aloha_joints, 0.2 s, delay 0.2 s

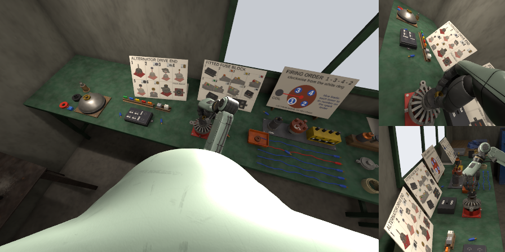R joints 24 13 105 30 -93 -46, 587 -99 179, 2 1 -100, 86 51 2, 14, tips 20 35 149, 31 67 150, 9 70 150, -14 52 67. Torso joints 715. Camera 97 -2 918, 50 -1 -87, -2 -100 0
[0.417, 0.219, 1.835, 0.526, -1.617, -0.806, 0.12, 0.020, 0.035, 0.149, 0.031, 0.067, 0.150, 0.009, 0.070, 0.150, -0.014, 0.052, 0.067, 0.715]

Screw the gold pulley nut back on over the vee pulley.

[0.418, 0.214, 1.826, 0.526, -1.603, -0.814, 0.00, 0.019, 0.045, 0.147, 0.030, 0.063, 0.149, 0.008, 0.063, 0.147, -0.014, 0.052, 0.067, 0.715]
